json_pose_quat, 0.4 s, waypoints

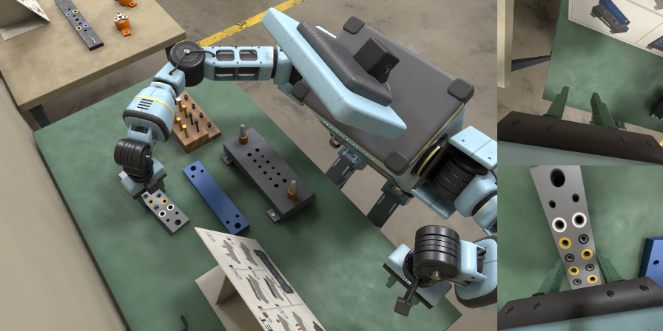R 615 -312 19, -1 0 -100, -100 -6 1, 58. L 372 332 172, 0 1 -100, 0 -100 -1, 42. Base. Camera 767 337 1028, -35 -44 -82, -76 65 -3
{"right": {"position": [0.615, -0.312, 0.019], "rotation": [0.005, 0.727, -0.686, -0.001], "gripper": 0.058}, "left": {"position": [0.372, 0.332, 0.172], "rotation": [0.005, -1.000, 0.002, -0.001], "gripper": 0.042}, "base": [0.000, 0.000, 0.000]}

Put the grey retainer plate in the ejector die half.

{"right": {"position": [0.616, -0.311, 0.110], "rotation": [0.002, 0.728, -0.686, 0.000], "gripper": 0.048}, "left": {"position": [0.371, 0.333, 0.173], "rotation": [0.004, -1.000, 0.002, -0.002]}}
